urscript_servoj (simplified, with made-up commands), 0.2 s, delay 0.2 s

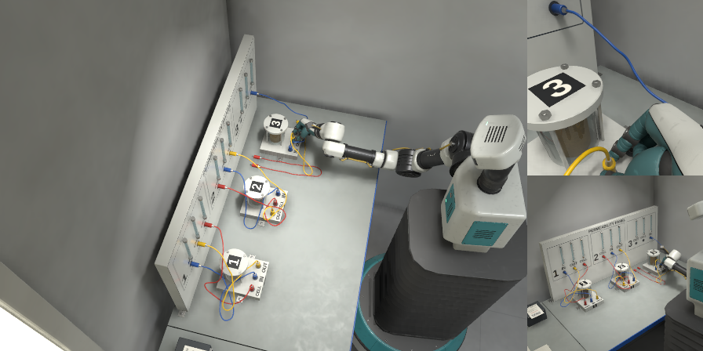R joints 20 22 83 -9 -57 90, 591 -450 59, 58 16 -80, 29 -96 1, 2, tips 15 35 125, 16 58 127, 7 46 62, -10 43 56, -22 42 51. Torso joints 312. Base. Camera 545 812 1762, 7 -53 -85, -99 -12 -1
servoj([0.3440, 0.3792, 1.4427, -0.1522, -0.9933, 1.5700])
rq_move(250)
set_thumb([0.015, 0.035, 0.125])
set_index([0.016, 0.058, 0.127])
set_middle([0.007, 0.046, 0.062])
set_ring([-0.010, 0.043, 0.056])
set_little([-0.022, 0.042, 0.051])
set_torso([0.312])
set_base([0.000, 0.000, 0.0000])

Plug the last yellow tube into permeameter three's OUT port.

servoj([0.3371, 0.3674, 1.4121, -0.1654, -0.9636, 1.5792])
rq_move(255)
set_thumb([0.020, 0.069, 0.109])
set_index([0.023, 0.024, 0.109])
set_middle([0.007, 0.045, 0.063])
set_ring([-0.010, 0.044, 0.055])
set_little([-0.021, 0.042, 0.051])
set_base([0.000, 0.000, 0.0001])
